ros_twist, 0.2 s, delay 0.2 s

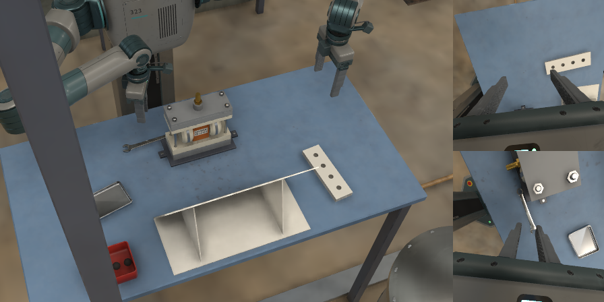R 390 -134 1028, -1 0 -100, 88 -47 0, 32. L 538 399 1119, 0 0 -100, 100 -3 0, 98. Base. Camera 1532 -394 2420, -53 26 -81, 39 92 3

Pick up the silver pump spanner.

right_twist: {linear: {x: 0.001, y: 0.000, z: -0.111}, angular: {x: -0.01, y: -0.04, z: 0.14}}
right_gripper: {position: 0.032}
left_twist: {linear: {x: 0.000, y: 0.000, z: 0.000}, angular: {x: 0.00, y: 0.00, z: 0.00}}
left_gripper: {position: 0.098}
cmd_vel: {linear: {x: 0.000, y: 0.000}, angular: {z: 0.00}}
